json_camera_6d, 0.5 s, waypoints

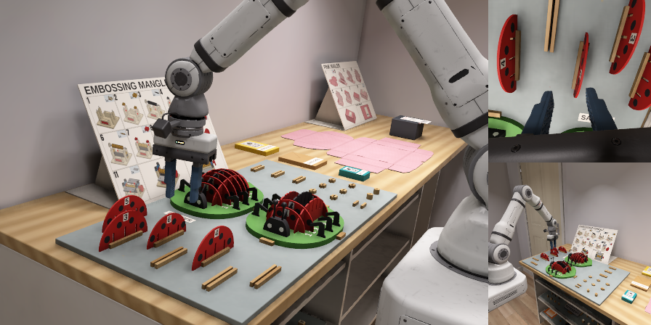R -119 59 999, -9 95 28, -95 -17 27, 39. Base. Camera 459, 10 -95 -28
{"arm": {"position": [-0.119, 0.059, 0.999], "rotation": [-0.308, 0.244, -0.920, -0.947, -0.173, 0.271], "gripper": 0.039}, "base": [0.000, 0.000, 0.000]}

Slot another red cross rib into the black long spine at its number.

{"arm": {"position": [-0.159, 0.077, 0.990], "rotation": [-0.530, 0.190, -0.827, -0.843, -0.228, 0.488], "gripper": 0.039}, "base": [0.000, 0.000, 0.001]}
